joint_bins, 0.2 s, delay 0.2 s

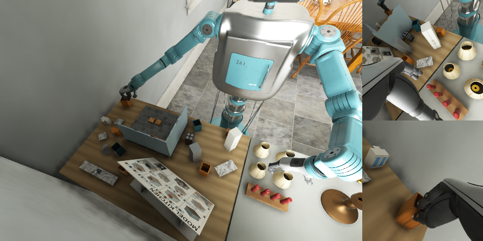R joints 1 45 14 70 3 -60 69, 346 -718 72, 3 -15 -99, 20 -97 16, 0, tips 15 39 124, 24 51 126, 6 53 125. L joints 76 26 -50 54 74 -101 -79, 564 269 273, 6 34 -94, 16 92 35, 96, tips 15 12 123, 21 -106 124, 4 -106 125. Torso joints 390. Base. Camera 876 2 917, -49 -28 -82, -41 91 -6

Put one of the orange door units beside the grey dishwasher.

122 134 119 149 143 136 111 0 128 128 128 128 128 128 128 128 128 128 128 128 128 128 128 128 255 128 128 128 128 128 128 128 128 128 128 128 128 128
